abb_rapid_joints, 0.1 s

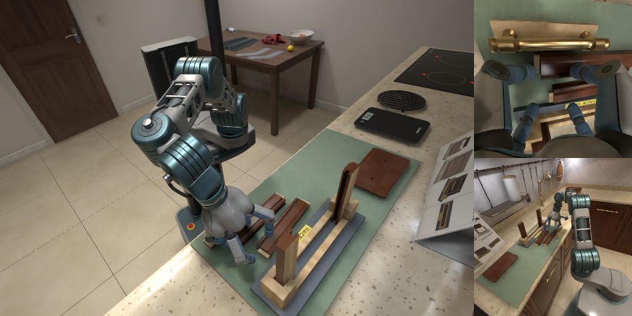R joints -19 64 38 70 -61 69 -50, 609 -131 998, 14 30 -94, 43 84 34, 78, tips 0 -48 157, 48 0 157, 0 49 157, -48 0 157. Torso joints 587. Base. Camera 899 -276 1500, -70 34 -63, 50 86 -9
MoveAbsJ [-18.5,63.7,37.7,69.8,-61.1,68.9,-49.7], vmax, fine, tool0;
g_MoveTo 78.5;
Set_thumb [0.0,-48.5,157.3];
Set_index [48.1,0.0,157.0];
Set_middle [0.0,49.0,157.3];
Set_ring [-48.2,0.0,157.3];
Set_torso [587.0];
Set_base [0.0,0.0,0.0];

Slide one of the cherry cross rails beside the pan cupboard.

MoveAbsJ [-24.8,69.2,36.3,72.0,-58.3,68.3,-51.8], vmax, fine, tool0;
g_MoveTo 78.2;
Set_thumb [0.0,-48.3,157.2];
Set_middle [0.0,49.5,157.3];
Set_ring [-48.1,0.0,157.3];
Set_base [0.1,0.0,0.0];
